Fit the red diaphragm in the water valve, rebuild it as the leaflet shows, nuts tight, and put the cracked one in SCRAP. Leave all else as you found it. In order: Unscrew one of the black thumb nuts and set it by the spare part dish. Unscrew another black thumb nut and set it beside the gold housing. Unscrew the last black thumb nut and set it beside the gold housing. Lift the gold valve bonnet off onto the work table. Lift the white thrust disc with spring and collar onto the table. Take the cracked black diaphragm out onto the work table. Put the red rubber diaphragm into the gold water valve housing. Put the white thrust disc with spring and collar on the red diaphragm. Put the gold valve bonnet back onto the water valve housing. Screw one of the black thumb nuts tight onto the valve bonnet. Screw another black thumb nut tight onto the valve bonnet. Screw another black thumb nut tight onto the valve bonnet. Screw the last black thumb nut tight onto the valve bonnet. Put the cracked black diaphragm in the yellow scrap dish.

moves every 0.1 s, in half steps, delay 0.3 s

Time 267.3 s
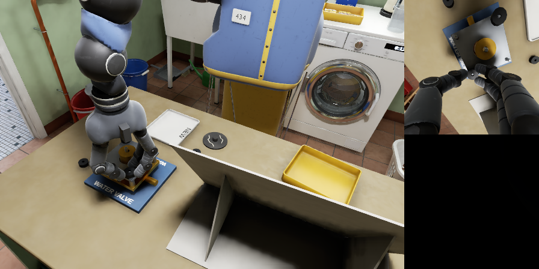C541 R464613350500600501587499550014t500480676i515516678m485517677e408495438

R504498502500598500500
R505498504500594500500e489526498
R505498504500592500500
R505498504501594502500
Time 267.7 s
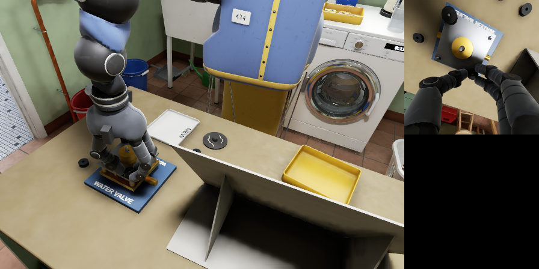C541 R464613350500600501597500477014t500480676i515516678m485517677e405500438

R505498504501596502500e492522496
R504498502500596500500
R505498504498594501500
R504498502501590502500e494520495
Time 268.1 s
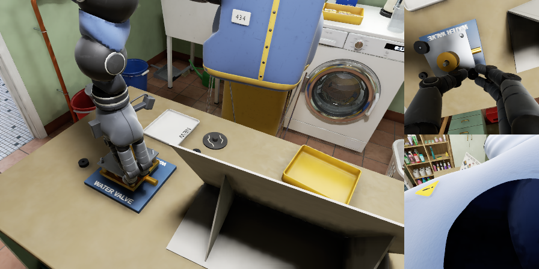C541 R464613350501600501559500419014t500480676i515516678m485518677e403506438

R506498501501590502500e499508496
R506498501500568500500e502498499
R504498502500532500500
R502498503500508500500
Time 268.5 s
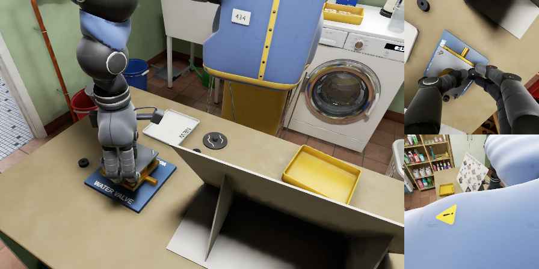C541 R464613350501600500494500400014t500481676i515516678m485518678e401509437

hold
hold
R503494500t500505498i500497499m500495498e504492499
R503490500t500499500i500499500m500499500e508480501
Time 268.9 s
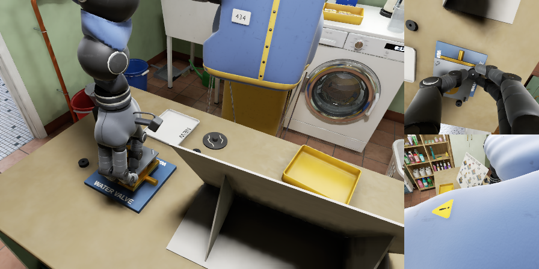C541 R465613351501600500471500404014t500481676i515517678m485518678e401509437

R504486502t500499500i500501500m500502500e510476503
R502484503500494500500t500498500i500503500m500503500e508478504
R501484502500460500500t500497500i500504500m500503500e508478504
R501490502500424500500i500505500e510478503
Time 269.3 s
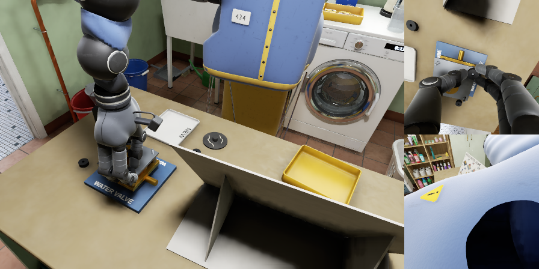C541 R465612350501600500471500404016t500480676i515517678m485519678e402506438

R500492500500406500500t500498500m500502500e510480503
R500494500500404500500t500498500e508482501
R500494500500404500500m500501500
R500494500500406500500e511480502
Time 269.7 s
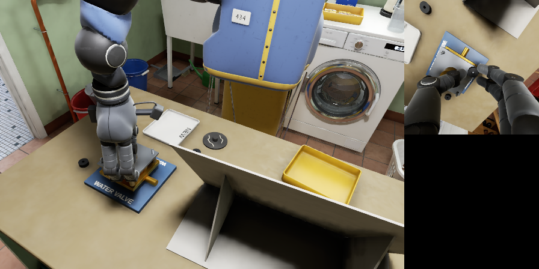C541 R464610351501600500509500400023t500477676i515522678m485522678e404500439

R500498500500406500500
R502496499500404500500e513480501
R502496499500406500500
R502498499500406500500e514478500
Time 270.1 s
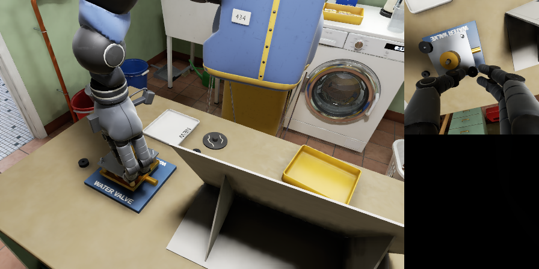C541 R464610350501600501573500431025t500475676i515523678m485523678e407495439

R503498498500410500500e508492497
R502496499500414500500
R503498500500410500500
R504496499500406500500e516478501
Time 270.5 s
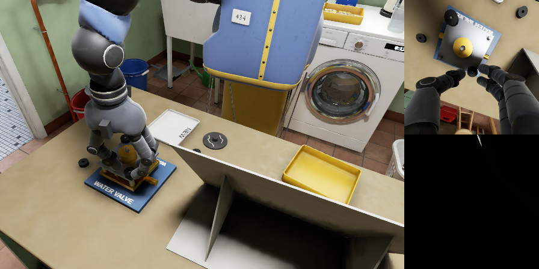C541 R464610350500600501600500495025t500475676i515523678m485523678e410490439

R504496499500402500500
R504496499499400498500e520474501
R504498499499402498500
R504496499498400501500
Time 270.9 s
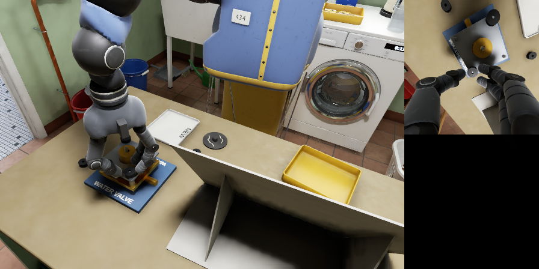C541 R464610349500600501580500560025t500475676i515523678m485523678e413487439

R506498501498400501500e523476498
R506498501500400500500
R504496502500400500500e523474501
R505496504500400500500
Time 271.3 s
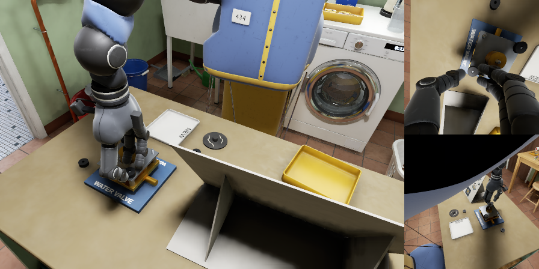C541 R464610349499600500518500598025t500475676i515523678m485523678e417481440

R505496504499400498500e526474502
R504498502499402498500
R504496502500400500500
R505496504500400500500e530474501
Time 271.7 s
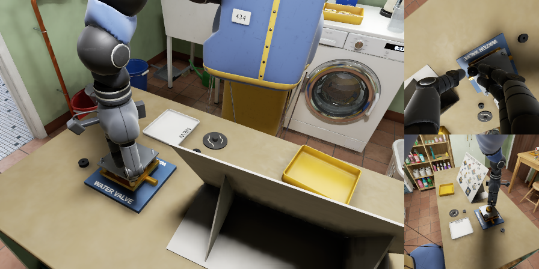C541 R465610349499600500446499584025t500475676i515523678m485523678e423474440

R503496505500400500500
R501496504500400500500
R502500503500400500500
R502504503499404498500e529482496
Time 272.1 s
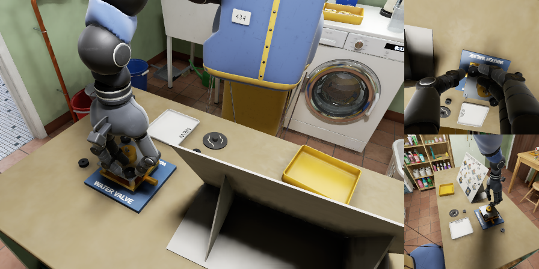C541 R465610350500600500403500524025t500475676i515523678m485523678e429468441

R502506503499416498500
R501502502500454500500e507500495
R501498502500486500500
hold
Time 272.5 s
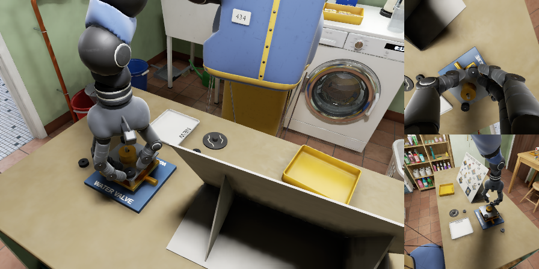C541 R465611350500600499412500453025t500475676i515523678m485523678e436462441

hold
R504502502t500505500i500495500m500495500e490514493
R504506502t500510500e480522489
R503506500t500504500i500495500m500495500e479524491
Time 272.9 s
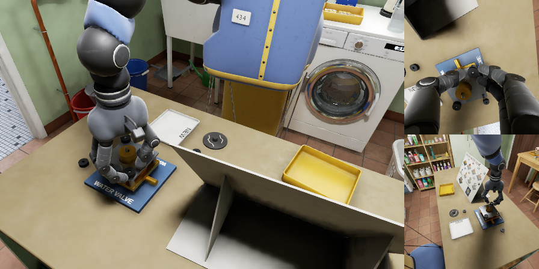C541 R465611350501600499419500442025t500475676i515523678m485523678e437461441

R501502502t500504500i500499500m500501500e478522493
Rt500502499i500498499m500498499e478522493
R503502500500506500500t500507497i500494498m500494498e470530492
R504502499500542500500t500511496i500491497m500490497e430570491
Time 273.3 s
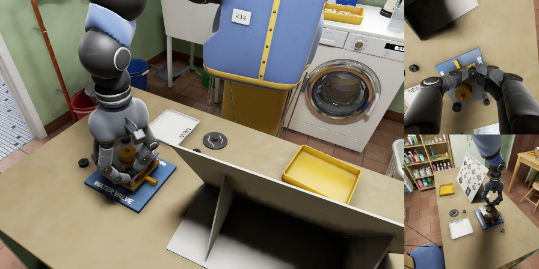C541 R465612350500600499418500442016t500481677i515519678m485519678e434464441

R504500499501580502500i500491497e409598489
R502500499501598502500
R502502499501600502500
R504500499501600502500t500510496
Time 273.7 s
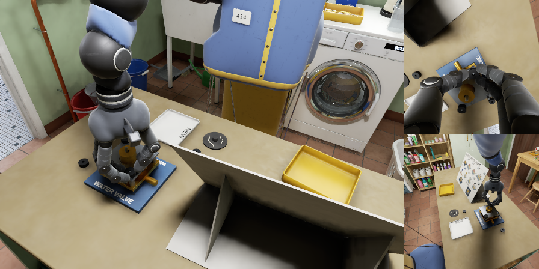C541 R465612350500600499408500461014t500483676i515518678m485519678e426471441

R502500499500602500500
R502502499500602500500e480534492
R500502500501602502500
R501502502501600502500
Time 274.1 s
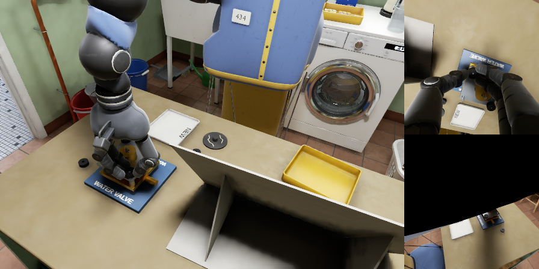C541 R465612349500600500405500533013t500482676i515518678m485519678e416483439

R501502502501596502500
R501502502501590502500e491522494
R501500502501590502500e498510497
R501500502498594501500
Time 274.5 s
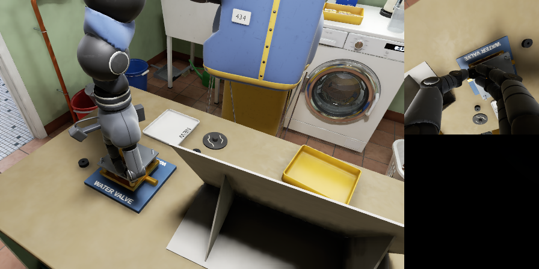C541 R465612349500600500453500588014t500482676i515518678m485519678e411490438

R500502503498598501500e487526495
R501502504500600500500
R502502503503602500500
R502502503503600500500e488530494
